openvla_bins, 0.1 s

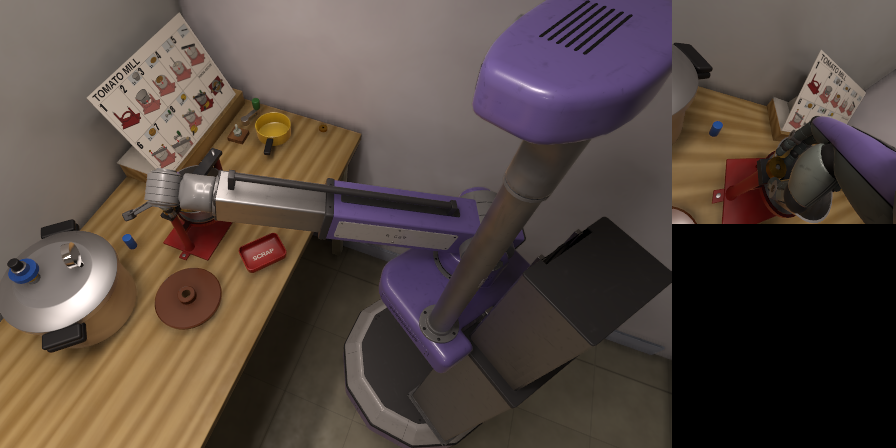R -415 -43 1049, -3 51 86, -52 -74 42, 27, tips 15 25 122, 24 71 123, 6 64 122, -8 28 65, -17 30 56. Base. Camera 1069, 2 -54 -84

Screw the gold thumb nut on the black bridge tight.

128 128 128 128 128 128 120 128 128 128 128 128 128 128 131 128 128 128 128 128 128 130 128 128 128
